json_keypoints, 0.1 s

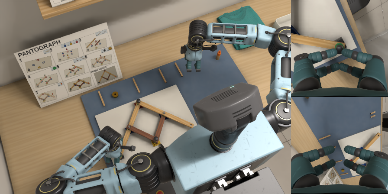R 473 -145 1048, 0 0 -100, -94 34 0, 18, tips 19 -17 109, 19 17 109, -19 17 109, -19 -17 109. L 279 290 878, 0 0 -100, -86 51 -1, 7, tips 19 12 109, 19 -12 109, -19 -6 107, -19 6 107. Base. Camera -139 309 2242, 41 -16 -90, -39 -92 -1
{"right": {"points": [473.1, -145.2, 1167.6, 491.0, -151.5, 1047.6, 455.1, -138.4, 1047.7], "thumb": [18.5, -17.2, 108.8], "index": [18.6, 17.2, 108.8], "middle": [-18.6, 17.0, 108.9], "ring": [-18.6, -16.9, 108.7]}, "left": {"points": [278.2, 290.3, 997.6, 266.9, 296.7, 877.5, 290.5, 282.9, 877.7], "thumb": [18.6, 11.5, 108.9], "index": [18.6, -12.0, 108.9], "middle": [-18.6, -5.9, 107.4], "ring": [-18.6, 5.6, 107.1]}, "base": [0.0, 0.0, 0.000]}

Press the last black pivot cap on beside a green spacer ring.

{"right": {"points": [473.2, -145.4, 1167.3, 492.1, -151.9, 1047.3, 454.2, -138.2, 1047.3], "thumb": [18.5, -19.2, 111.8], "index": [18.6, 19.2, 111.8], "middle": [-18.6, 19.0, 111.9], "ring": [-18.6, -18.9, 111.7]}, "left": {"points": [278.3, 289.9, 997.1, 269.9, 294.4, 877.1, 287.2, 284.3, 877.2], "thumb": [18.5, 5.5, 104.1], "index": [18.6, -3.1, 102.0], "middle": [-18.6, -0.8, 103.7], "ring": [-18.6, 0.5, 103.4]}, "base": [0.1, 0.0, 0.000]}
